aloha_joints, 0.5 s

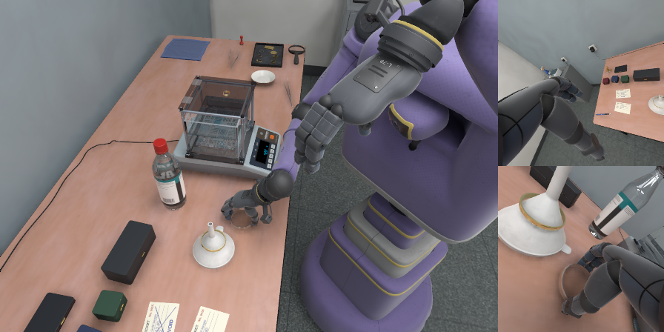R joints 31 14 -41 84 -10 -96 90, 519 -219 14, 0 0 -100, 56 -83 0, 63, tips 17 1 106, 26 79 106, 7 79 106. L joints 106 10 -54 79 56 -111 54, 552 60 538, 0 0 -100, -100 0 0, 83, tips 17 11 104, 26 -92 107, 7 -92 107. Torso joints 348. Camera 822 251 820, -39 -57 -72, -82 57 0
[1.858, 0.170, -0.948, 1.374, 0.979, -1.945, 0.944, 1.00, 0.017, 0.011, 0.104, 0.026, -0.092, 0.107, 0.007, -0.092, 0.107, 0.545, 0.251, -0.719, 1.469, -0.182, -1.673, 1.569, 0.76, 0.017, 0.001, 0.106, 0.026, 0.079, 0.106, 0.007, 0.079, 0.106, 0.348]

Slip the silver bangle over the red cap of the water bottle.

[1.858, 0.171, -0.948, 1.376, 0.980, -1.946, 0.946, 1.00, 0.017, 0.011, 0.104, 0.026, -0.092, 0.107, 0.007, -0.092, 0.107, 0.600, 0.260, -0.683, 1.550, -0.151, -1.776, 1.489, 0.58, 0.016, 0.008, 0.106, 0.026, 0.075, 0.106, 0.007, 0.077, 0.106, 0.348]
